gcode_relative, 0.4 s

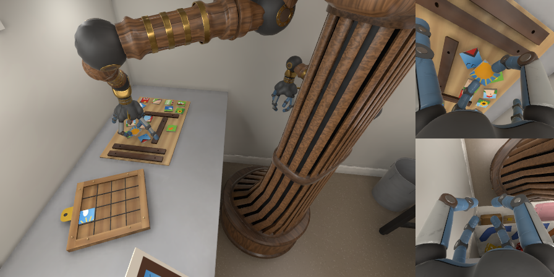R 266 -241 23, 0 0 -100, 1 100 0, 50, tips 0 -35 178, 35 0 179, 0 35 179, -35 0 179. L 494 618 65, 1 0 -100, -51 86 -1, 45, tips 0 33 163, 136 0 165, 0 -31 163, -136 0 165. Base. Camera -363 755 785, 59 -41 -70, -56 -83 2

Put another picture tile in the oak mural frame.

T1 G91 G1 X0.0 Y0.0 Z0.0 A0.0 B0.0 C0.0 S49.3
T2 G91 G1 X-92.8 Y80.0 Z0.0 A-0.1 B0.3 C32.0 S41.6
